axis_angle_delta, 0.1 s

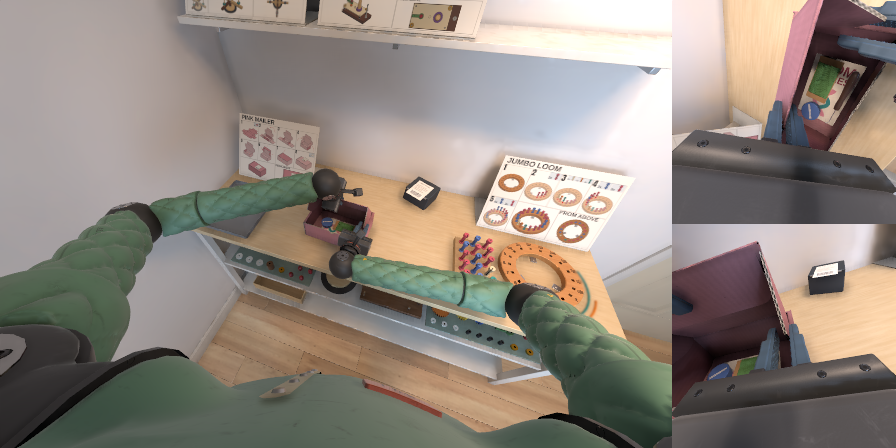R 698 -14 111, 94 -27 -19, -28 -96 -4, 16. L 751 83 183, 54 -14 -83, -80 20 -56, 7. Head 8 50. Camera 138 13 799, 63 9 -77, 14 -99 0

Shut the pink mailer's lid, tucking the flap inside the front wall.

right position: -0.1 0.0 -0.1
left position: 0.1 0.0 -0.4; rotation: -0.05 -1.00 0.02 0.4; gripper: 0.6
